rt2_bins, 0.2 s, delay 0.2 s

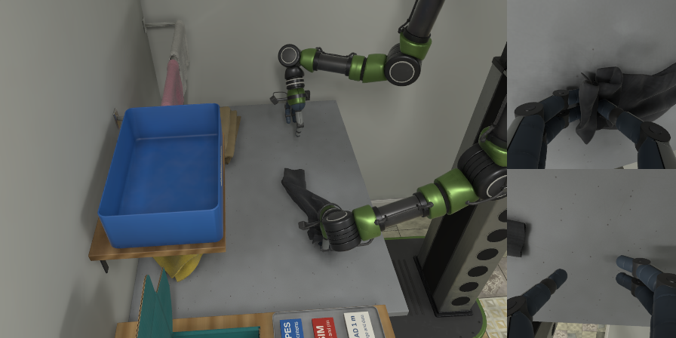R 433 -299 92, 0 0 -100, 17 -99 0, 60, tips 0 -39 145, 12 38 147, -12 37 146. L 393 131 20, 0 -28 -96, 0 -96 28, 13, tips 0 15 143, 12 -16 145, -12 -15 145. Base. Camera 599 876 1001, -1 -73 -68, -100 4 -3

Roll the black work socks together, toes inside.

0 128 128 128 128 128 128 134 128 128 128 128 128 128 128 128 128 128 128 128 126 128 128 255 128 118 124 128 136 125 128 136 125 128 128 128
